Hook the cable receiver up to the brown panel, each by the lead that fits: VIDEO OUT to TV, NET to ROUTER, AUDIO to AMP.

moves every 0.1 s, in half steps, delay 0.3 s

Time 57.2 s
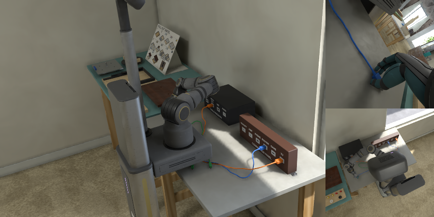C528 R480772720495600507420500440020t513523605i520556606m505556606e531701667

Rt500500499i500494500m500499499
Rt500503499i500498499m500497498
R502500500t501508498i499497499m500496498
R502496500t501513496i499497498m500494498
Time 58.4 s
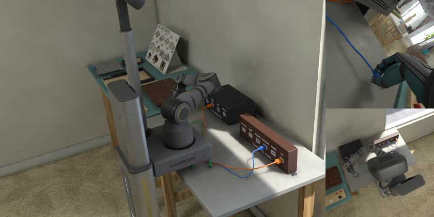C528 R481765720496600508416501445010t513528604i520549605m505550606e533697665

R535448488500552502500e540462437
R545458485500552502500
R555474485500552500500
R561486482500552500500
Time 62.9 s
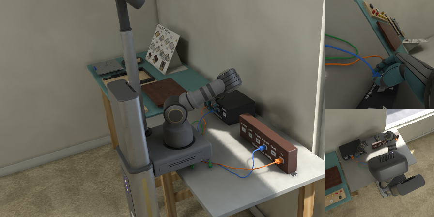C528 R539761715506600508445497583009t514529604i520550606m506551606e550677622

R524500503i498490496
R526500502
R528498502
R530498502
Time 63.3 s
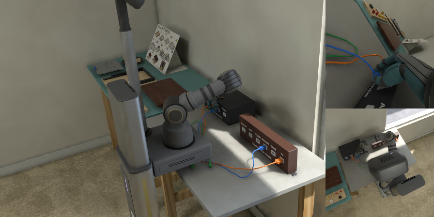C528 R540760715505600508444497583009t514530604i521551606m506552606e550678622

R532498502
R532500502
R530500502
hold
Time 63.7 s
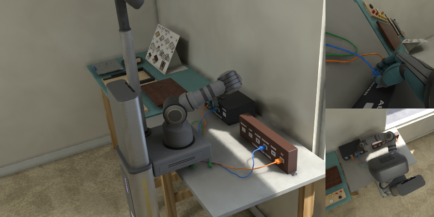C528 R541760715505600507444497583009t516531604i522553606m506553607e550679622

hold
hold
R514500499t498509496i496488497m498488495
R506500500t498507497i496490497
R496500498t498505498i497490497m499490496
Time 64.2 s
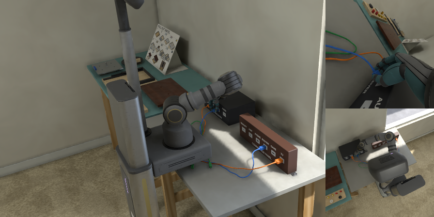C528 R542760715505600508444496583009t516533603i522554606m506554607e551680622

R490498499t498504499i497491498
R490498499t498504499i498493498m500492497
R490498497t499504499i498495499
R492498496m500494498
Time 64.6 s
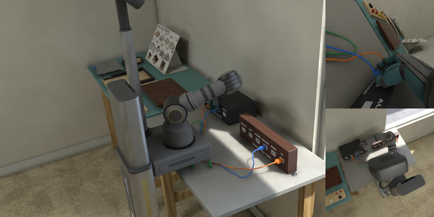C528 R542761715506600508445496583010t515531604i522553606m505554607e551679622

Rt501505498
hold
Ri500497499
hold
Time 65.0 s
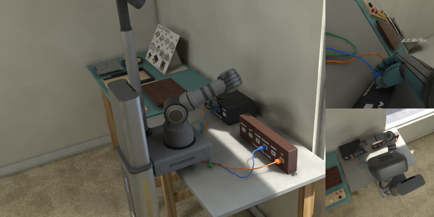C528 R541760715506599508445497584010t513529604i520551606m506552606e550677622

Rm499495498
Rt501503499i500499499m500498499
R494496496t500501500i499500500m501500500
R492488494500500502500t500499500i500501500m500501500
R490478493t500498500i500502500m500502500
R489464485500502502500t500498500i500503500m500502500
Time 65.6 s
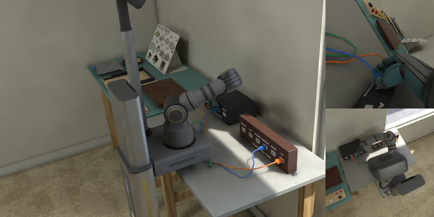C528 R541760715506599508445497584011t513527604i520550605m506552606e550677622

R488450471500508500500t500497500i500504500m500503500
R493450452500518500500t500495500i500506500m500506499
R502460436500526500500m500504499
R514476425500534500500
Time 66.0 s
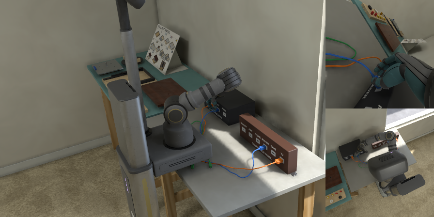C528 R539757714506600508446496584015t513525604i520553606m506554607e549675621

R521488419500536500500
R525496416500538500500m500499500
R525498414500538502500
R525500414500538502500
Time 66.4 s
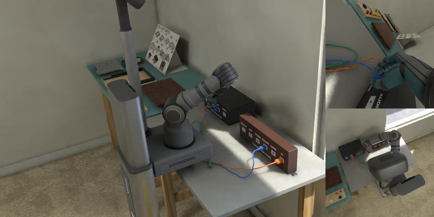C528 R539751704507599507458496591024t513521604i520558606m506559606e544666613

R525500414498538500500
R522500429498532500500
R513500453
hold
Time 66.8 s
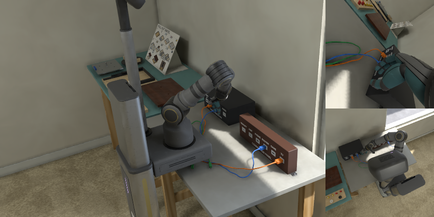C528 R543751691508600506478496597024t512521604i520558606m506558606e537659603

R504500492500504500500
hold
hold
hold
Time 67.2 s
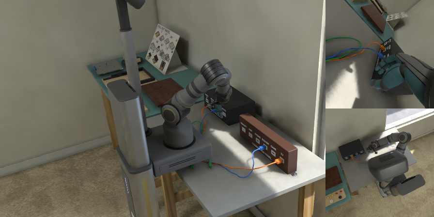C528 R545751684509600504489496599024t512521604i520558606m506558606e531655597

hold
B495505500
B486513500
B475523500
B466531500
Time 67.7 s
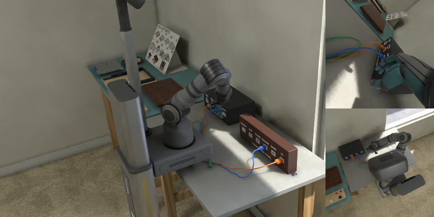C528 R546751684509600505489496599024t512521604i520558606m506558606e531655597

B459538500
B454542499
B452545499
B452544500
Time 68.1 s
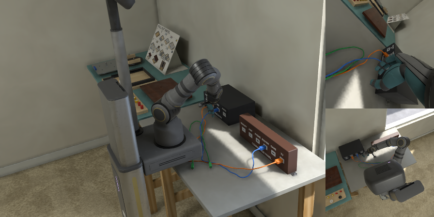C528 R532751689509600505489496599024t512521604i520558606m506558606e520655602

B455542500
R502500500 B460537500
B468530499
B477521500
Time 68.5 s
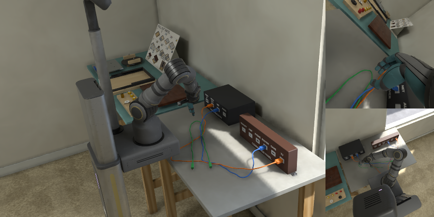C528 R507751699509599504490497599024t512521604i520558606m506558606e496655611

B487512500
hold
hold
hold
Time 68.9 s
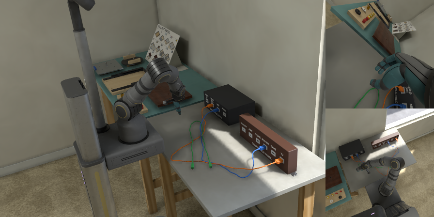C528 R491751705509599504490497599024t512521604i520558606m506558606e478655618

hold
hold
R521500477500514500500i500499500
R543500451500528500500
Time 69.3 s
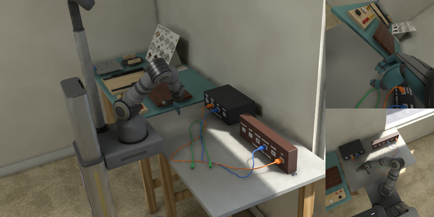C528 R491751705509600505490496599024t512521604i520558606m506558606e477655619

R566500424498542500500
R577500407498548500500
R580498397498552500500
R582498391498554500500
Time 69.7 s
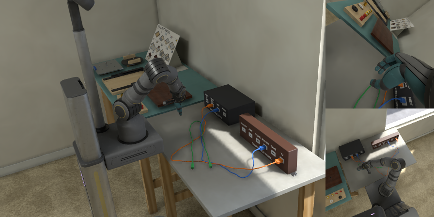C528 R495751701509600504498496600024t512521604i520557606m506558606e475654617

R577500387498554500500
R573500383498554498500
R567500380498554498500
R561500378498554500500
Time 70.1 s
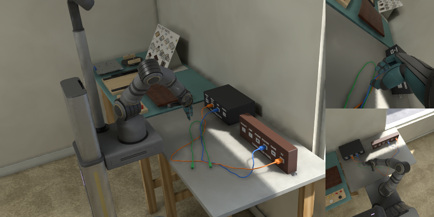C528 R507751685509600500526497597024t512521604i520557606m506558606e468652611

R553500375498552500500
R544500371498554500500
R530498368498554500500
R516498365498554500500
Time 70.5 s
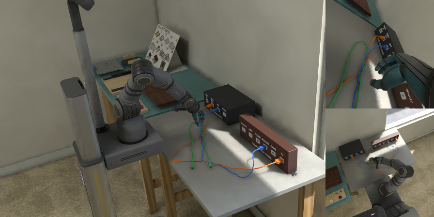C528 R518751666509600497552498585024t512521604i520557606m506558606e461650607

R500500366498554500500
R490502364498554500500
R482506367498554502500
R482510369498552502500
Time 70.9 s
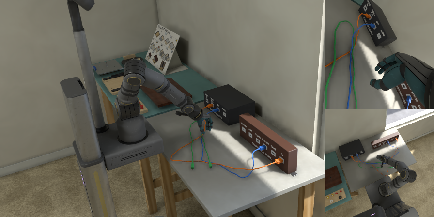C528 R523751645508600494575498566024t512521604i520557606m506558606e454648605

R483518387498548502500
R487524409498542502500
R493524442498532500500
R496520468498520500500
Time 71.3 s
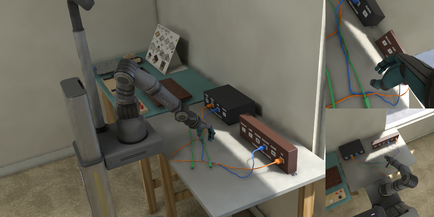C528 R520752624505600492591499542024t512521604i520557606m506558606e445646604

hold
hold
hold
hold
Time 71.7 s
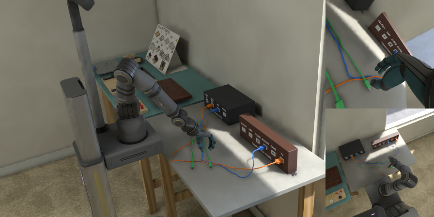C528 R519755615503599490597500526024t512521604i520557606m506558606e446646605

hold
hold
R502500502
R502502502
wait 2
R500500502
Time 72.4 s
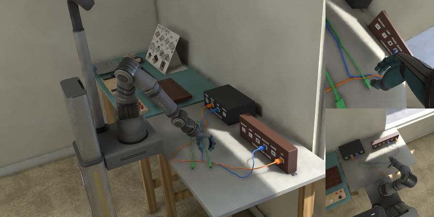C528 R519756615503599490597500525024t512521604i520557606m506558606e446646606

hold
hold
R507516488500508500500t500502500i500498500m500498500
R514534473500516500500t500503499m499498499
R520548461500522502500t501507499i500496499m499496499
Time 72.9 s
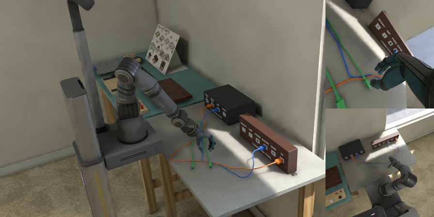C528 R519756615503599490597500525024t512521604i520557606m506558606e447646606

R519556457500522502500t501500500i500499500m500499500
R514562467498516500500t500503500i500498500m500498500
R507566482498510500500t500498501i500501500m500501500
R502556494
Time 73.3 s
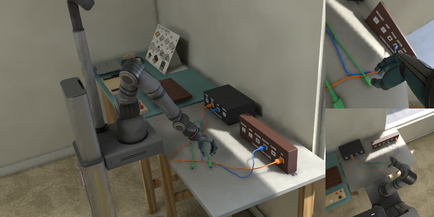C528 R521761611502599490598500518017t513525604i520554605m505555605e451648605

R500540498
R500522504
R501510510500498500500
R501504516500492500500
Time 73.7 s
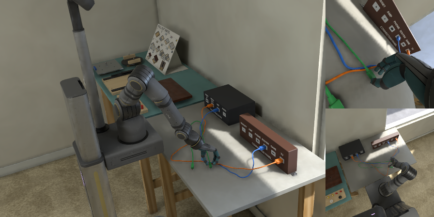C528 R522770608501599490599500512019t513524604i520555605m505555605e459653601

R499500520500484500500
R499500522500474500500
R499500520500470500500
R499502514500476500500
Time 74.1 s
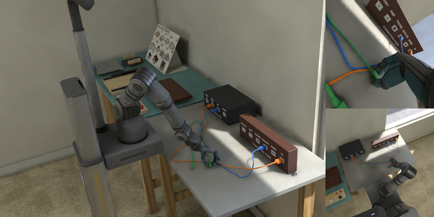C528 R522772609501599489599500514019t513524605i520555605m505555605e461655600

R500502506
hold
hold
hold
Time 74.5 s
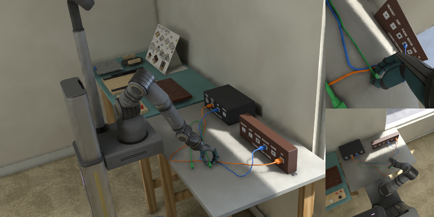C528 R521773612503599490596500528019t513524605i520555605m505555605e460657597

Rt500503500i500498500m500498500
Rt500505500i500496500m500496500
R500500500500502500500t500505500m500496500
Rt500505500i500495500m500496500
Rt500505500i500495500m500496500
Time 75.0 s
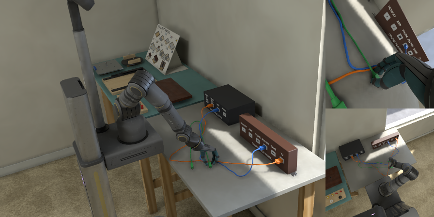C528 R521773612503599490596500529017t513525605i520555605m505555605e459657596

Rt500505500i500495500m500496500
Rt500502500i500499500m501500500
R500502500t500507498i499496499m500497499
Rt500512496i499493498m500495498
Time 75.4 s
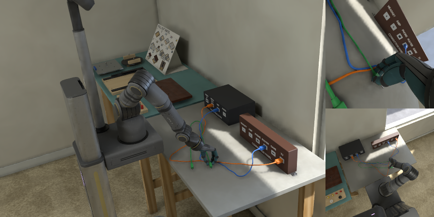C528 R521772612503599490596500528009t513529605i520551606m505550605e459657596

R500500500t501514495m499493497
R500486500500498502500
R500470504500496502500
R503444510500486500500
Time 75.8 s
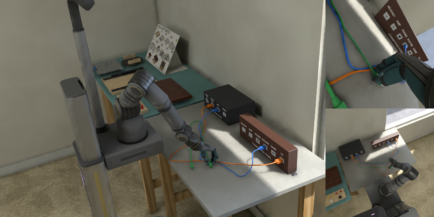C528 R521772612503599490596500528007t513531605i520550606m506550605e459657596

R503426518500474500500
R504418530500462500500
R502420542500456500500
R503430556500452500500
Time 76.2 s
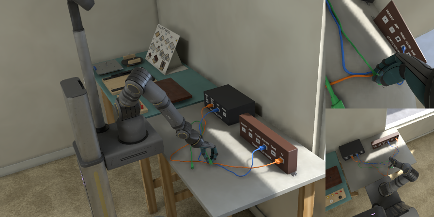C528 R521767613503599490595500532006t513531605i520550606m505550605e456655598

R506444570500450500500
R509462582500448500500
R509476590500448500500
R510490594500448500500
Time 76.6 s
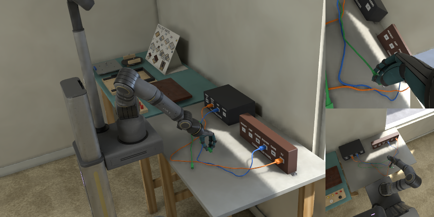C528 R522755620505599491585500553006t513531605i520550606m505550605e445653596

R510496596500448500500
R508500598502448500500
R508502596502448500500e560530494
R508502596502450500500e564530500
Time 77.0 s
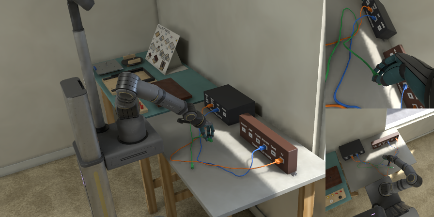C528 R523751633508599492567501575006t513531605i520550606m505550605e446656592

R508502596500450500500e568532506
R508502598500450500500e573536508
R510502596500448500500
R510502596500448500500
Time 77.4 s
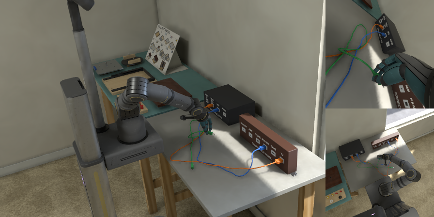C528 R524752648510599495543500590006t513531605i520550606m505550605e455660591

R510504596500448500500
R508504596500450500500
R510504596502450500500
R512504595502450500500
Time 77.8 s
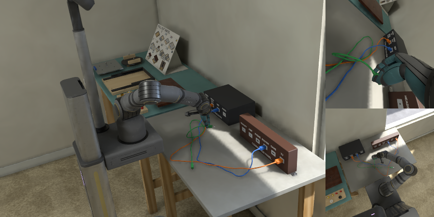C528 R526752664510599498516501599006t513531605i520550606m505550605e467666593

R516506595502450500500
R522512593500450500500
R527518589500450500500
R533524576500452500500
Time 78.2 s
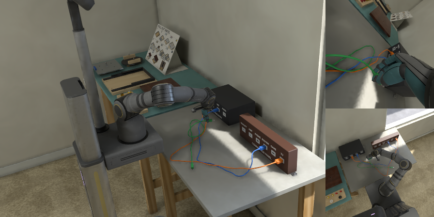C528 R527753679510599501489500599006t513531605i520550606m505550605e479673598

R536528562500458500500
R530524540500470500500
R521518523500482498500
R513510509
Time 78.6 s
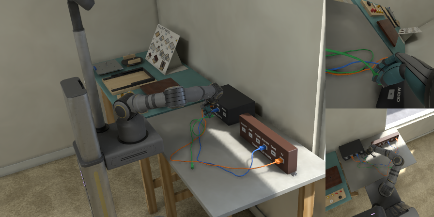C528 R531755692509599504462500593006t513531605i520550606m505550605e491683609

R506504504500496498500
hold
hold
hold
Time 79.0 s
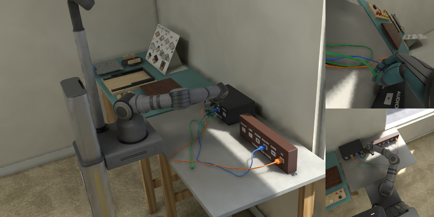C528 R535758696509599505453500588006t513531605i520550606m505550605e496689616

hold
hold
hold
R500498498
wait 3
R516506503508500504500
R532512504514498505500
R543514507514498507500
R541510510
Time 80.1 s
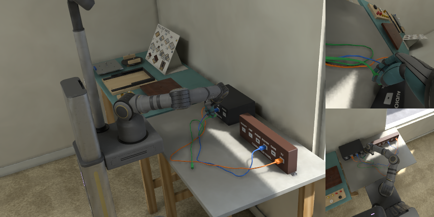C528 R535758696510599505452500588006t513531605i520550606m505550605e496689617

R531504510
R523500509
R518498507
R516498505
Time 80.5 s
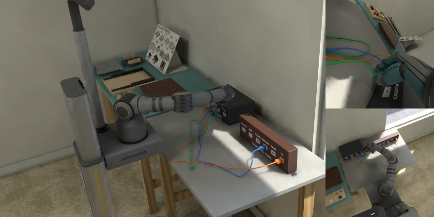C528 R541760698506599511452493587006t513531605i520550606m505550605e497695619

R514498505
R514500503
R510500503
hold
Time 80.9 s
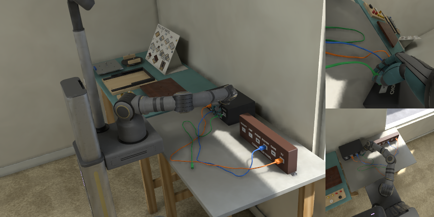C528 R544760699506599512452493587006t513531605i520550606m505550605e499696623

hold
hold
R508500500t501515495i498491497m500492497
R512500501t502524489i497486494m499487494
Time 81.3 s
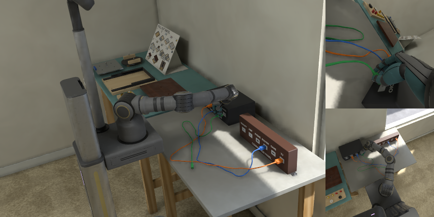C528 R545760700506599511451493587006t514531605i521550606m505550605e499697624

R514500503t503531483i496483492m499484491
R516500503
R516500503
R520498503
R522500503i498481492
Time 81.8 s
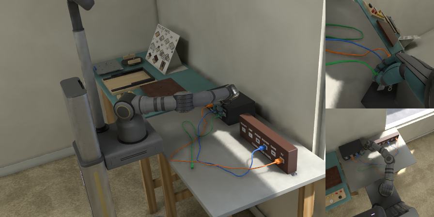C528 R546760700506599511451493587005t514533604i520550606m504550605e499698625

R526500504
R528500504
R526500502
R524500503
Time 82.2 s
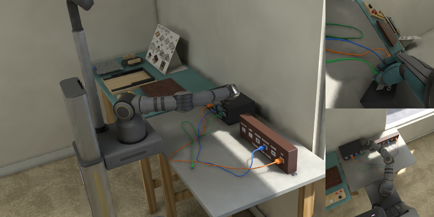C528 R546760700505599511451493587004t515534604i521551606m503550605e500698627

hold
R522500503502504496500
hold
hold
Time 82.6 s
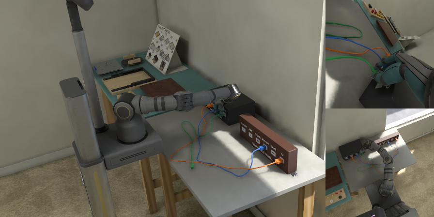C528 R547760700505599511450493586004t518535603i524553606m503550605e500699629

hold
R522502499t499529484m501483491
R524504497t499529483m501482491
Rt499529483
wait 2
R526502498t499529482i491477490m501481489
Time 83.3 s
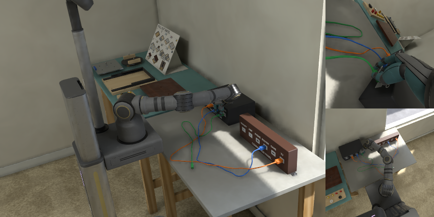C528 R548760700505599512450492586004t519536603i525553606m502551606e500699629

R528504496
R528504496
R520504495t498531481i488479492m497479489
hold
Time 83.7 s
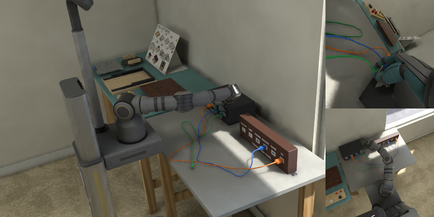C528 R548760700505599512450492586004t520536603i527553606m504552606e500699630

hold
hold
R512504495t497527484i487478492
R504502496t496521490i488482494m499482492
